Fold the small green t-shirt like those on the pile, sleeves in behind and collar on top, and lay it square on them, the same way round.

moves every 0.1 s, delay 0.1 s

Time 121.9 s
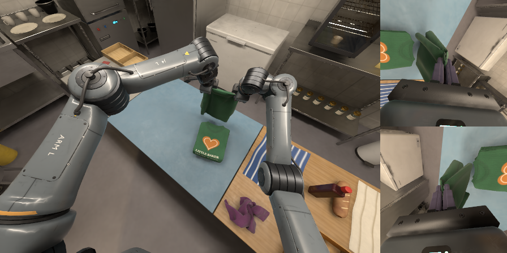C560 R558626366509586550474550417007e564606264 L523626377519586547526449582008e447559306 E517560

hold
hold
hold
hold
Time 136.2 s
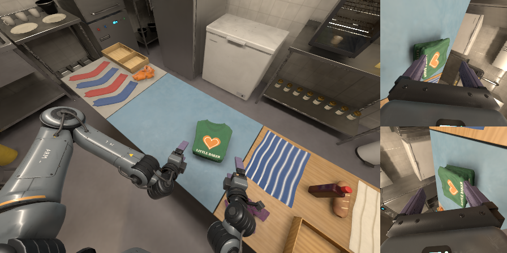C560 R549651283522554581482584449093e552656168 L491651303532555577518416552089e400591301 E517560

R513495496497500501500e536501525 L486494505498500501500
R510498498e541500525 L493498504
Re518499511
L500500499
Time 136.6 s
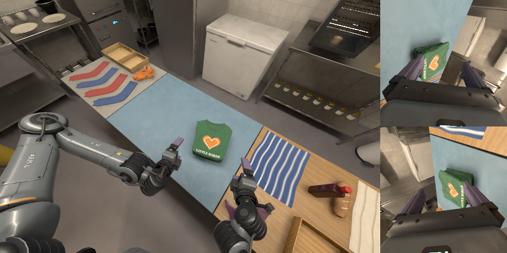C560 R554649281522557579482582446093e562657175 L486649305531557576518418554094e389591296 E517560

hold
hold
hold
hold
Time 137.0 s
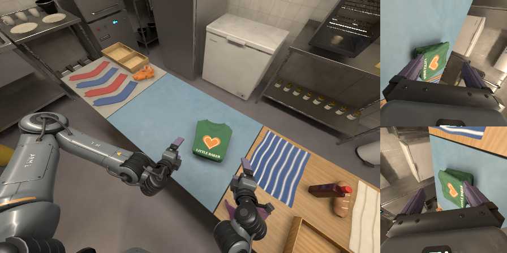C560 R554649281522557579482582446093e563656176 L486649305531557576519418554094e389591296 E517560

hold
hold
hold
hold
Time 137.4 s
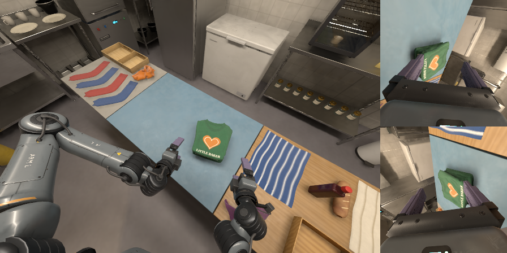C560 R554649281522557579482582446093e563656176 L486649305531557576519418554094e389591296 E517560

hold
hold
hold
hold
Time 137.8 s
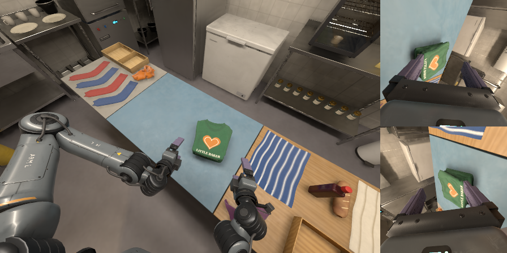C560 R554649281522557579482582446093e563656176 L486649305531557576519418554094e389591296 E517560

done
